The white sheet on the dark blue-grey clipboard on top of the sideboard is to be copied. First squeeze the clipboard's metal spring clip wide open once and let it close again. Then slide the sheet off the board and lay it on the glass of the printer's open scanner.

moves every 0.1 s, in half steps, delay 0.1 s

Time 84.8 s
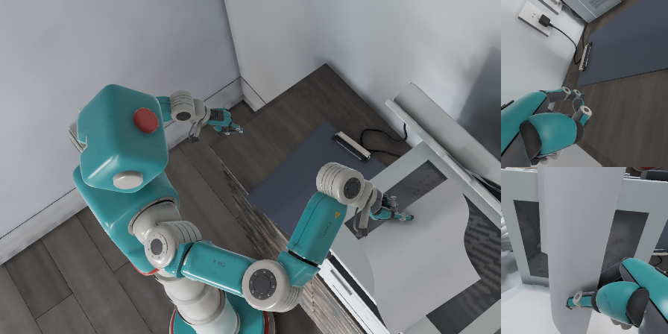C564 R542765346595524481480596519000t510528583i511536583m504530542r493528537l486527534e482754313 L446853444506600501401506489000t522449562i519428580m503474542r493475539l486475536e374810431

R505556541505502506500
R506556542506502505500
R505556541506502505500
R504554539504502505500
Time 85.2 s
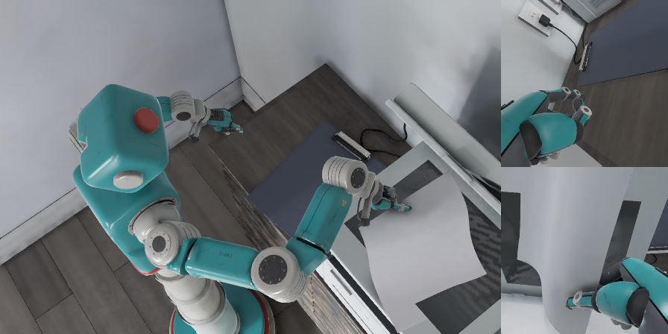C564 R544777356594529481476594523000t510528583i511536583m504530542r493528537l486527534e485756319 L446853444506600501401506489000t522449562i519428580m503474542r493475539l486475536e374810431

R502544533504500505500
R501532524504500502500
R498516511
R497504502501500502500
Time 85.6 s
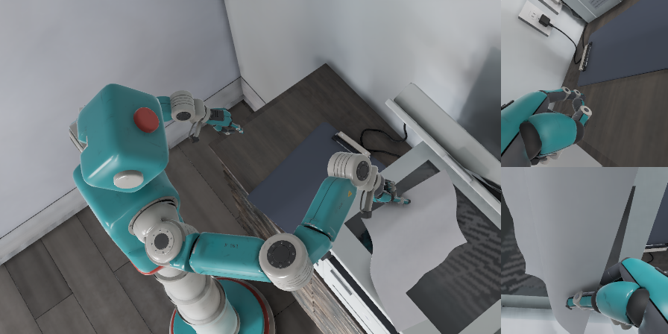C564 R545787363593532481473593526000t510528583i511536583m504530542r493528537l486527534e488759325 L446853444506600501401506489000t522449562i519428580m503474542r493475539l486475536e374810431

hold
hold
hold
hold
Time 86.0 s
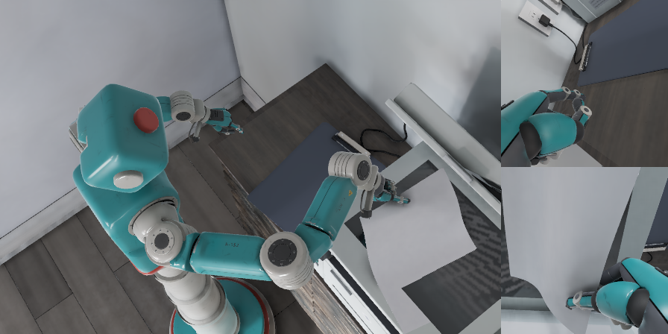C564 R545788363593533481473592526000t510528583i511536583m504530542r493528537l486527534e488759325 L446853444506600501401506489000t522449562i519428580m503474542r493475539l486475536e374810431

hold
R498498497
hold
hold
